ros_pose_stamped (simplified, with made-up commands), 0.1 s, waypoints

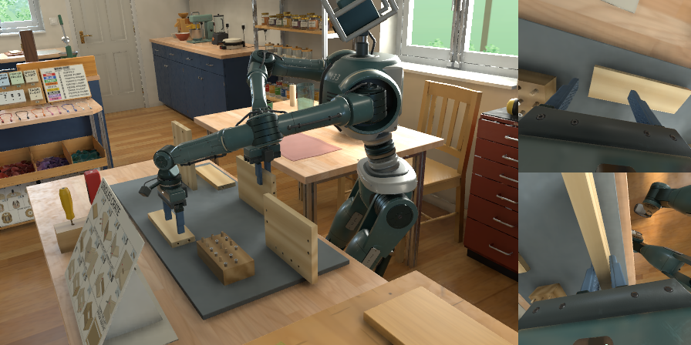R 356 99 142, 0 0 -100, -86 -51 0, 18. L 625 263 84, 2 -2 -100, 53 -85 3, 90. Base. Camera 320 1534 737, 3 -93 -37, -100 -1 -5
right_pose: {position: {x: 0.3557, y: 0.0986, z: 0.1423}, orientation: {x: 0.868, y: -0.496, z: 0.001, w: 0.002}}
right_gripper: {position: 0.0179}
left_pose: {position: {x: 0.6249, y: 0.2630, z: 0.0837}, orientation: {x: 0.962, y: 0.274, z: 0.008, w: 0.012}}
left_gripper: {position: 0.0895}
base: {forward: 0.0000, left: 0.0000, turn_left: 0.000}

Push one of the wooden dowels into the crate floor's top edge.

right_pose: {position: {x: 0.3557, y: 0.0986, z: 0.1443}, orientation: {x: 0.868, y: -0.496, z: 0.001, w: 0.002}}
right_gripper: {position: 0.0004}
base: {forward: 0.0002, left: -0.0003, turn_left: 0.000}
